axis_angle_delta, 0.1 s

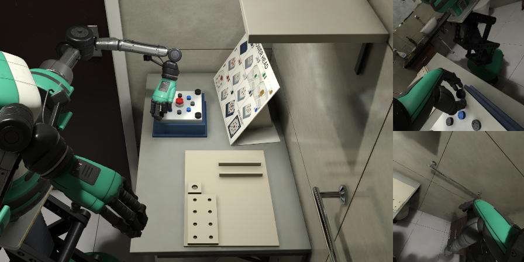R 439 -271 547, 0 0 -100, 100 0 0, 96, tips 15 -12 123, 21 106 124, 4 106 125, -13 107 122, -28 104 102. L 310 493 96, -2 1 -100, 19 98 1, 29, tips 15 -24 124, 24 -68 125, 5 -68 125, -10 -42 58, -22 -40 52. Base. Camera 665 -671 1154, -13 71 -69, 98 19 1

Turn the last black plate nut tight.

right position: 0.0 0.0 0.0; thumb: 0.0 0.0 0.0
left position: 0.0 0.0 0.0; rotation: 0.01 -0.01 1.00 25.0; gripper: 3.2; thumb: 0.0 0.1 0.0; index: 0.0 -0.1 0.0; middle: 0.1 -0.2 0.1; ring: 0.0 0.1 0.4; little: 0.1 0.1 0.4
